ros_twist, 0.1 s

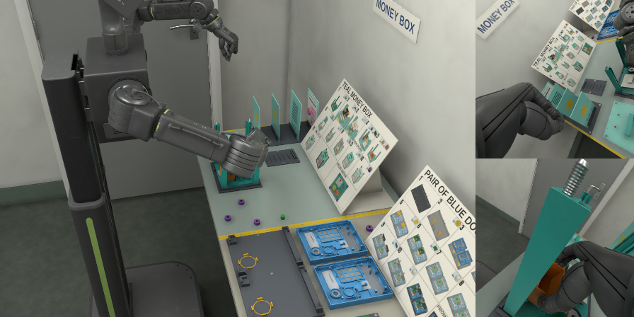R 362 22 55, -30 3 -95, -9 99 6, 49, tips 12 7 104, 20 69 105, 5 69 105, -9 36 47, -18 35 43. L 426 328 318, 1 0 -100, -88 48 -1, 0, tips 10 -33 104, 17 -40 105, 5 -37 58, -8 -34 51, -18 -34 46. Base. Camera 130 -1380 1092, 15 80 -58, 98 -20 -2

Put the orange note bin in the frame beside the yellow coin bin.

right_twist: {linear: {x: 0.009, y: 0.006, z: -0.008}, angular: {x: 0.01, y: 0.01, z: 0.02}}
right_gripper: {position: 0.034}
right_thumb: {thumb_x: 0.000, thumb_y: 0.000, thumb_z: 0.000}
right_index: {index_x: 0.000, index_y: 0.000, index_z: 0.000}
right_middle: {middle_x: 0.000, middle_y: 0.000, middle_z: 0.000}
right_ring: {ring_x: 0.000, ring_y: 0.000, ring_z: 0.000}
right_little: {little_x: 0.000, little_y: 0.000, little_z: 0.000}
left_twist: {linear: {x: 0.000, y: 0.000, z: 0.000}, angular: {x: 0.00, y: 0.00, z: 0.00}}
left_gripper: {position: 0.000}
left_thumb: {thumb_x: 0.000, thumb_y: 0.000, thumb_z: 0.000}
left_index: {index_x: 0.000, index_y: 0.000, index_z: 0.000}
left_middle: {middle_x: 0.000, middle_y: 0.000, middle_z: 0.000}
left_ring: {ring_x: 0.000, ring_y: 0.000, ring_z: 0.000}
left_little: {little_x: 0.000, little_y: 0.000, little_z: 0.000}
cmd_vel: {linear: {x: 0.000, y: 0.000}, angular: {z: 0.00}}
